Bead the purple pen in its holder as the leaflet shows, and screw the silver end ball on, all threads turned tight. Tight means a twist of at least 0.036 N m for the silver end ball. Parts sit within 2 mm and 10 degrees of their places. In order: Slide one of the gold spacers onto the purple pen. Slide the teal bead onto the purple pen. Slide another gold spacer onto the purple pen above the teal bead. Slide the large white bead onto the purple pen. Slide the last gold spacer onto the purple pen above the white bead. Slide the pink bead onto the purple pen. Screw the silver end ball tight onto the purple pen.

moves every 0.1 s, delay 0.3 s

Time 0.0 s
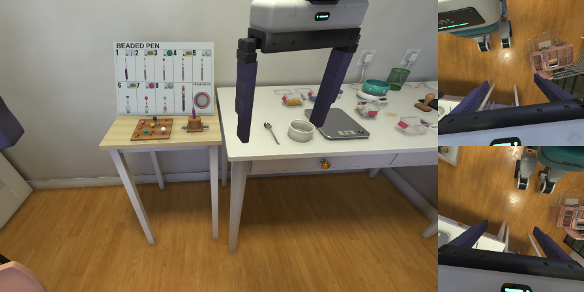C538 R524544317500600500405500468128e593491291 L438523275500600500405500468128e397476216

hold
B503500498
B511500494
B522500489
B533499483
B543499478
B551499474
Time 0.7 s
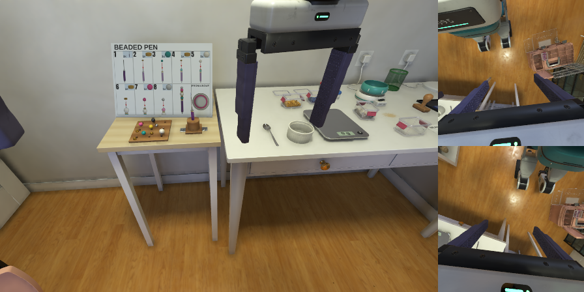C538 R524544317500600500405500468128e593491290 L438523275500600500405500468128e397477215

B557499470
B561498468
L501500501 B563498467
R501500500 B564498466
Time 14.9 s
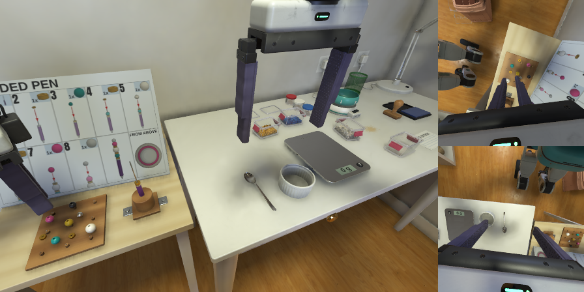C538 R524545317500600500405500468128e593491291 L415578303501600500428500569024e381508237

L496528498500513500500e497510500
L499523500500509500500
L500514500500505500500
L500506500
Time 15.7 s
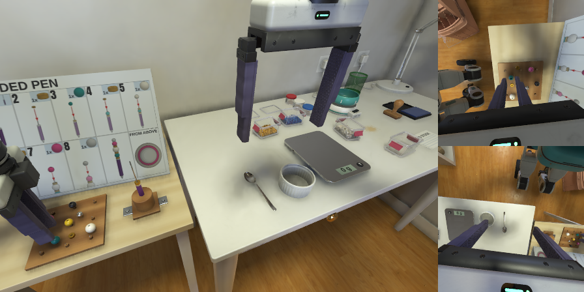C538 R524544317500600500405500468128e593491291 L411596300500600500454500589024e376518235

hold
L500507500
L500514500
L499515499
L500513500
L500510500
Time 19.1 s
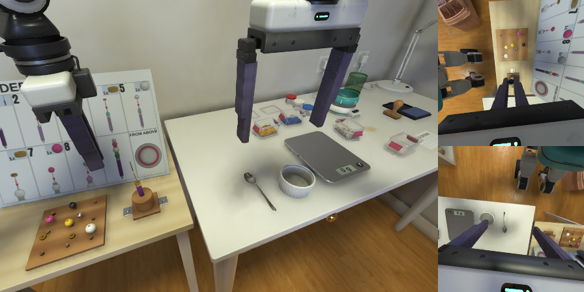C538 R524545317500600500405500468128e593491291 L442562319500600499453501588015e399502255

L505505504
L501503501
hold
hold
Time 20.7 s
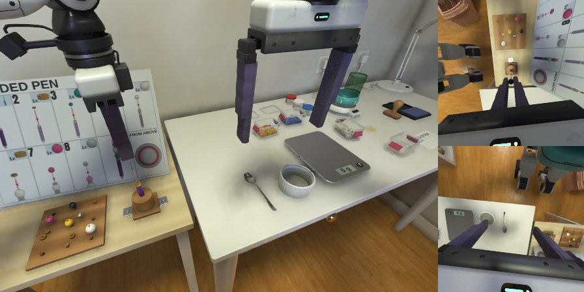C538 R524545317500600500405500468128e593491291 L451564324500600500453500588015e410502262

L500506500
L500506500
L500505500
L500505500
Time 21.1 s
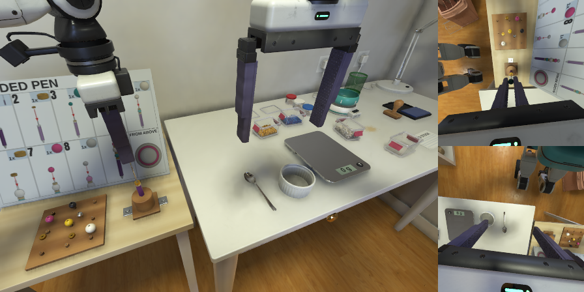C538 R524544317500600500405500468128e593491291 L451566324500600500453500588015e409503262

L500504500
hold
hold
L500506500
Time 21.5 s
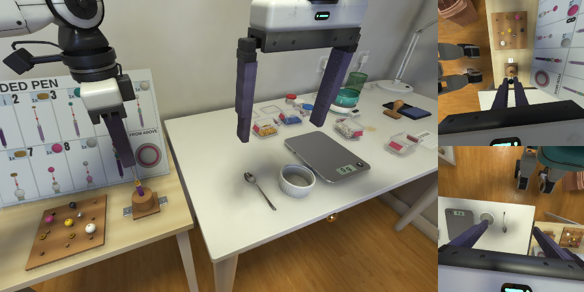C538 R524544317500600500405500468128e593491291 L451569324500600500453500588015e408505262

L500513500
L500519500
L500521500
L500520500
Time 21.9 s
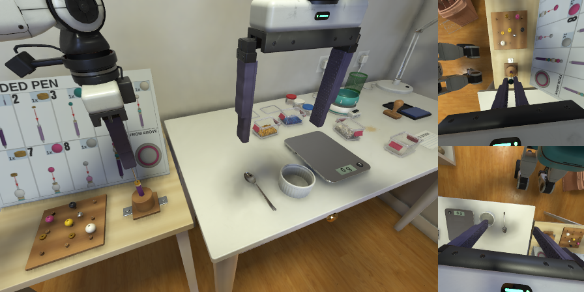C538 R524544317500600500405500468128e593491291 L451570324500600500453500589015e408505263

L500517500e499503501
L500513500e499503501
L501509500e499503501
L500505500
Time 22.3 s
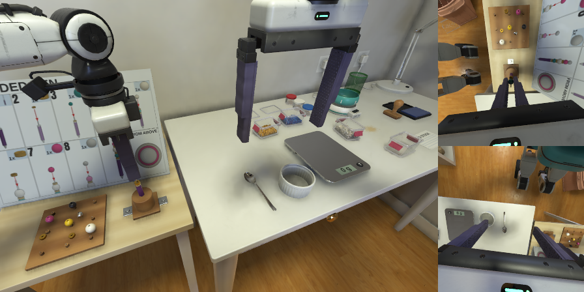C538 R524544317500600500405500468128e593491291 L451579324500600500453500588015e407509264

hold
L500500500
hold
L500500500500500500510
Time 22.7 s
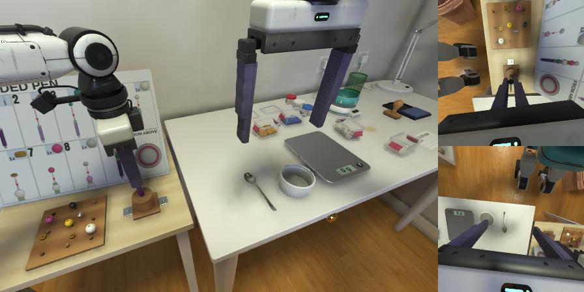C538 R524545317500600500405500468128e593491291 L451583324500600500453500588015e407510264

L500500500500500500506
hold
hold
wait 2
L500498500
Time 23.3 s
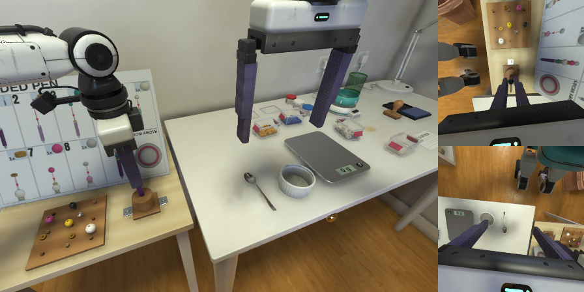C538 R524545317500600500405500468128e593491291 L451583324500600500453500588025e406510264

L500487500
L500473500
L499463499
L495460498500499500500
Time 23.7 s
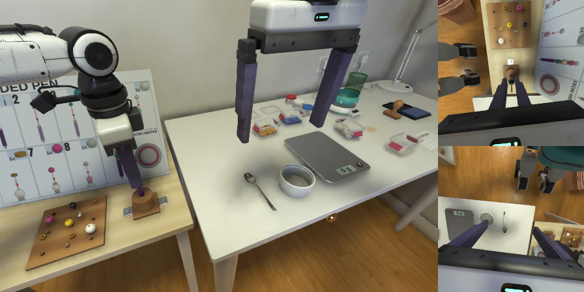C538 R524545317500600500405500468128e593491291 L451582324500600500453500588021e406510264

L481475491500494500500e490486486
L467494485500489500500
L462509483500486500500
L462516483499484500500
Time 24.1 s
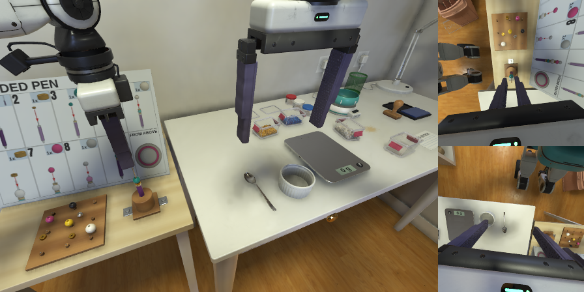C538 R524545317500600500405500468128e593491291 L449567323501600500452500588021e407505262

L464518483499484500500e473505479
L464519484500484500500e475505478
L464519484500483501500e477507478
L464520483499483501500e479509479
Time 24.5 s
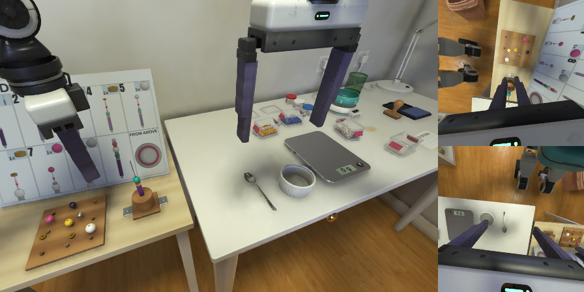C538 R524544317500600500405500468128e593491291 L433571316501600500433500575021e395505252

L465520484500484500500e480509478
L466522485500484500500
L469525486500484500500
L472528487499485500500
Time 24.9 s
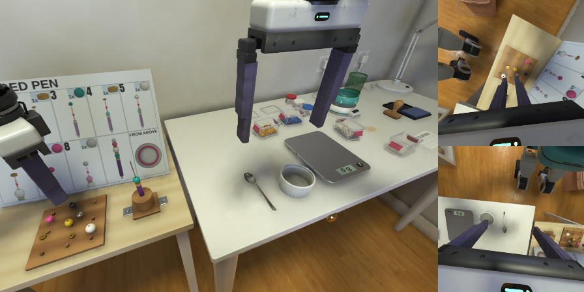C538 R524545317500600500405500468128e593491291 L417580308500600500416500555021e384508242

L481526491499489500500
L490521495500493500500
L496513498
L499506499
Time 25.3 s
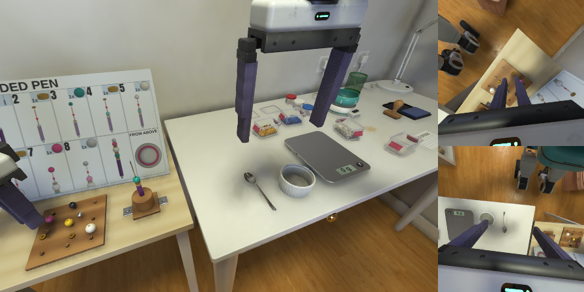C538 R524544317500600500405500468128e593491291 L404591302500600500406500534021e377513233

L499502500
hold
hold
hold
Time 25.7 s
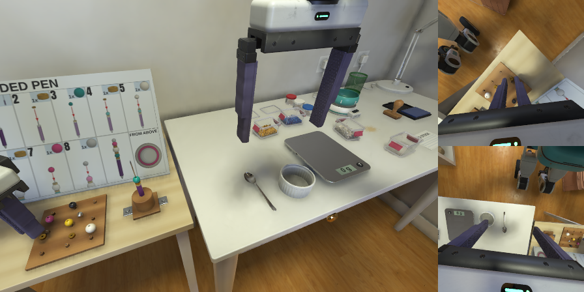C538 R524544317500600500405500468128e593491291 L402596301500600500405500530021e375516232

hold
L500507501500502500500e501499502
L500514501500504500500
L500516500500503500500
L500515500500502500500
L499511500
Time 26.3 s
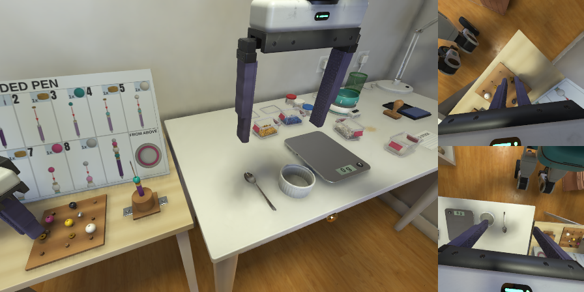C538 R524545317500600500405500468128e593491291 L402598301500600500405500531021e375516232

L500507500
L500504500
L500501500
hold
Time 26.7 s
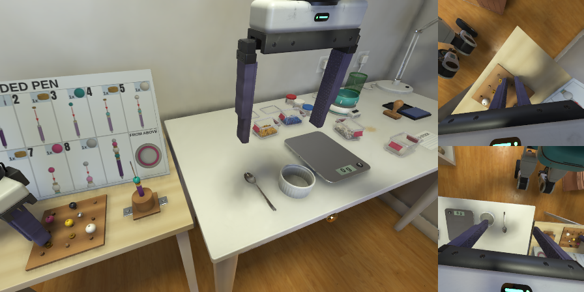C538 R524545317500600500405500468128e593491291 L402604301500600500406500535021e375519233

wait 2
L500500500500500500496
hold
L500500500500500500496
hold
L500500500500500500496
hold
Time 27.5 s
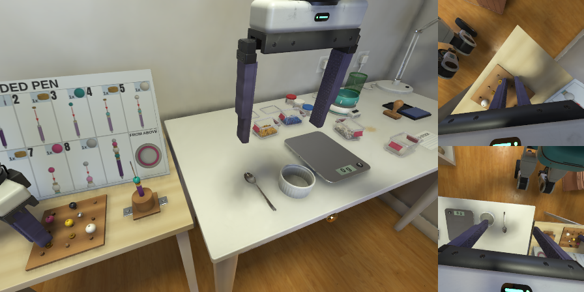C538 R524545317500600500405500468128e593491291 L402605301500600500406500534020e375519233

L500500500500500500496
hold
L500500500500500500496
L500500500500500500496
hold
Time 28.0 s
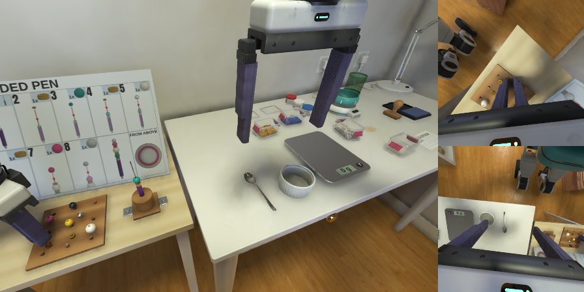C538 R524545317500600500405500468128e593491291 L402605301500600500406500534013e375519233

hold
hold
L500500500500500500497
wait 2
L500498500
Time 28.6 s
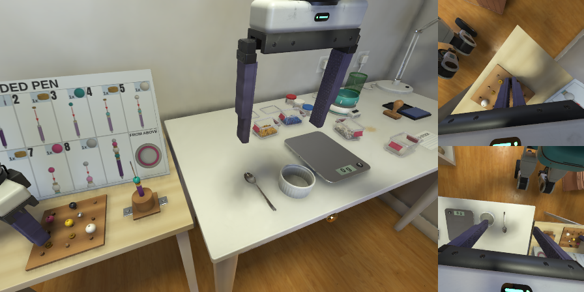C538 R524545317500600500405500468128e593491291 L402605301500600500406500534008e375519233

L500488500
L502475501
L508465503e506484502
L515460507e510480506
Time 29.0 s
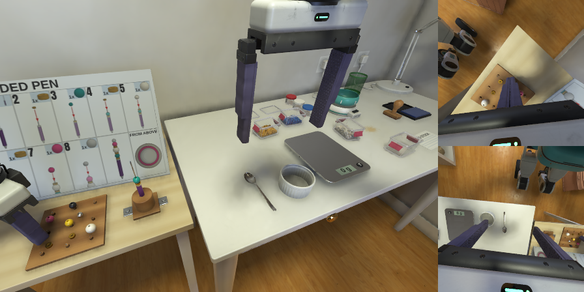C538 R524545317500600500405500468128e593491291 L402604301500600500406500534000e375519233

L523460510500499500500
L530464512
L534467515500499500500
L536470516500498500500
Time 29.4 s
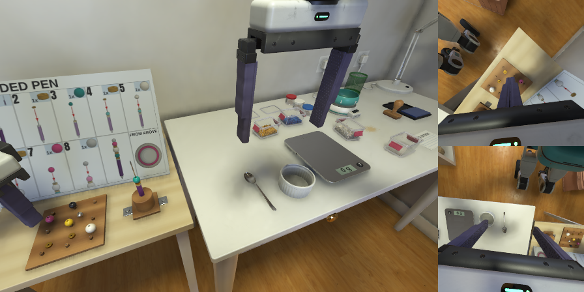C538 R524544317500600500405500468128e593491291 L406588304500600501406500534000e377513234

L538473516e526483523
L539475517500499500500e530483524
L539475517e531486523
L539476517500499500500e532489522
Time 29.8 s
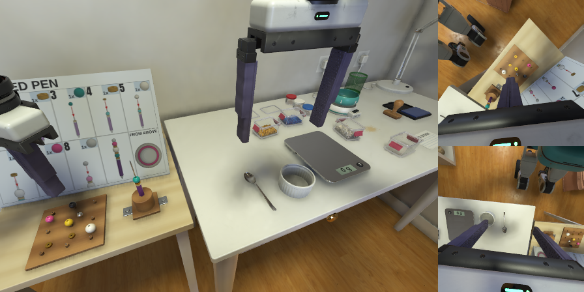C538 R524544317500600500405500468128e593491291 L422573310500600500405500532000e385506242

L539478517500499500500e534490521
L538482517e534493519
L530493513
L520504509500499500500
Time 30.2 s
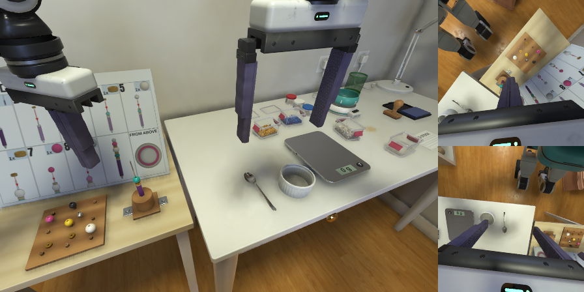C538 R524544317500600500405500468128e593491291 L439562318500600500405500531000e399499253

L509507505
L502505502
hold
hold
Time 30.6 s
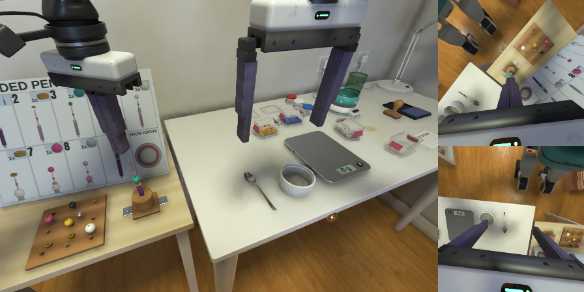C538 R524544317500600500405500468128e593491290 L451560323499600499404500530000e411498260

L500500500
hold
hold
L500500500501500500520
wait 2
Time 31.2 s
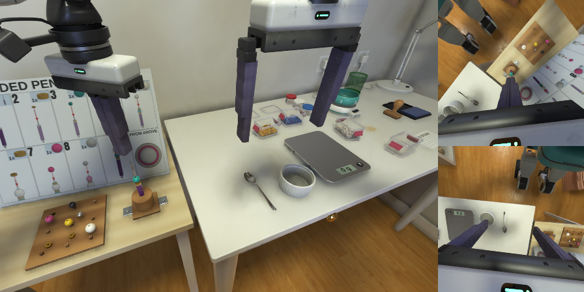C538 R524544317500600500405500468128e593491291 L451561323500600500404500529000e411499260

hold
hold
hold
L493503496
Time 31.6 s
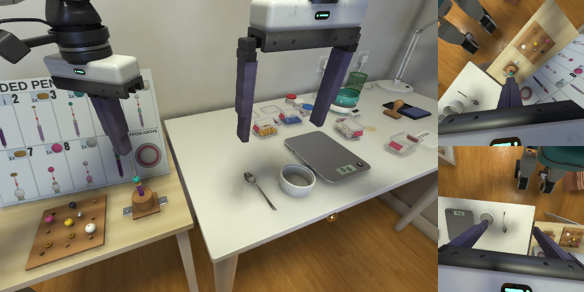C538 R524544317500600500405500468128e593491291 L451561323500600501404499529005e411498260

L482510489
L471517483500498499500e471503484
L464522479499496499500e465505478
L460524477499496500500e464508476
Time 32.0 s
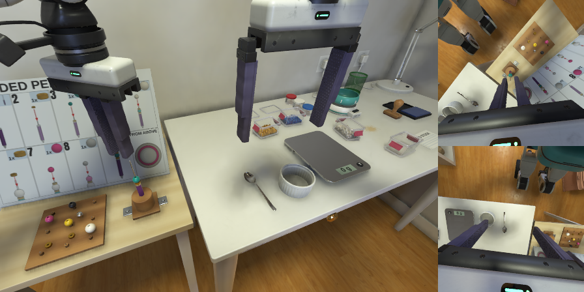C538 R524544317500600500405500468128e593491290 L449562322499600501404499530020e409498259

L459525476500496500500e466510474
L460526476500496500500e468512472
L460526476499495500500e471513472
L461528477499495500500
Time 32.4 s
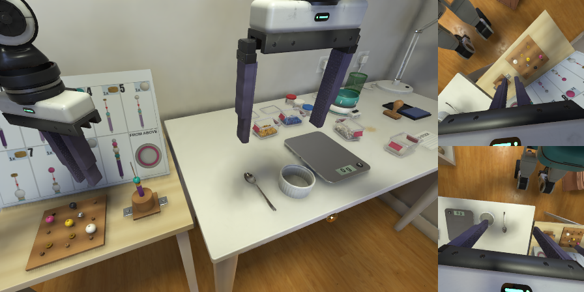C538 R524545317500600500405500468128e593491291 L433573312500600500403500525020e395501250

L464531479500496501500
L472532483500497501500
L483529490500498500500
L492521495499498500500
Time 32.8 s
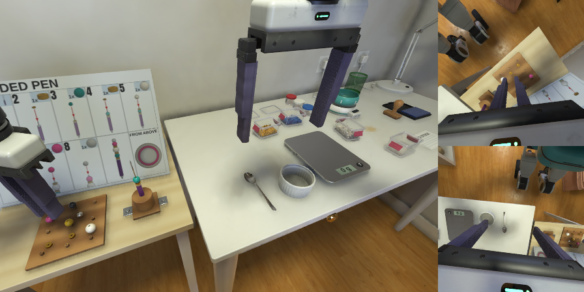C538 R524544317500600500405500468128e593491291 L415585302500600500402500517020e381507237

L497510499
L499504500
hold
hold
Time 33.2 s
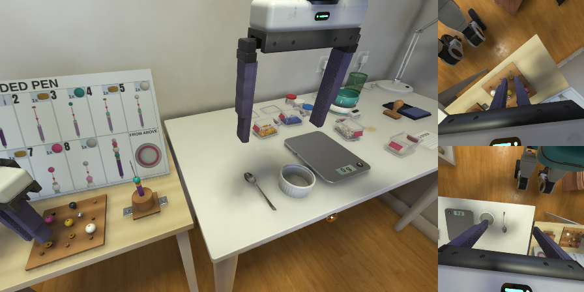C538 R524544317500600500405500468128e593491291 L408596298500600500401500514020e376514232

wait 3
L500507501e501499501
L500514501
L500515500
L500514500
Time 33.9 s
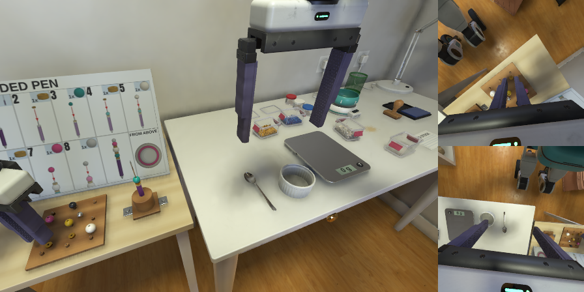C538 R524544317500600500405500468128e593491291 L408596298500600500401500514020e376514232

L500511500
L500508500
hold
hold
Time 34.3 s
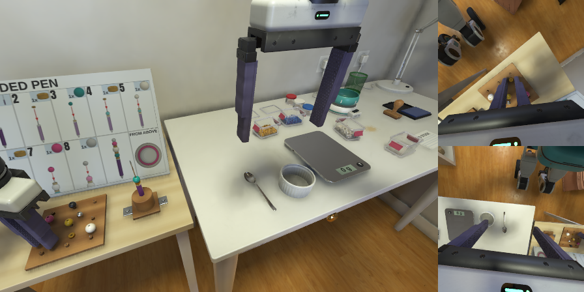C538 R524544317500600500405500468128e593491291 L408602298500600500401500514020e376516233

hold
L500500500500500500496
hold
L500500500500500500496
hold
L500500500500500500496
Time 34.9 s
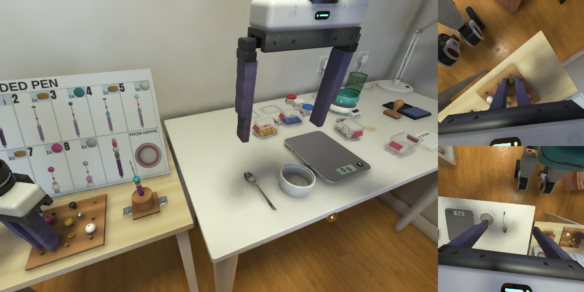C538 R524544317500600500405500468128e593491291 L408604298500600500401500514020e376517234

hold
L500500500500500500497
hold
L500500500500500500497
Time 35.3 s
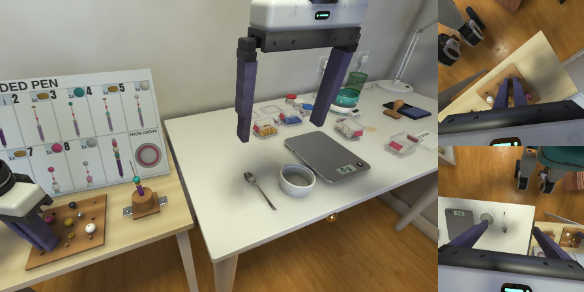C538 R524544317500600500405500468128e593491291 L408604298500600500401500514012e376517234

hold
L500494500
L500483500
L504471502
L510463505e507482502
L516460510e512479508
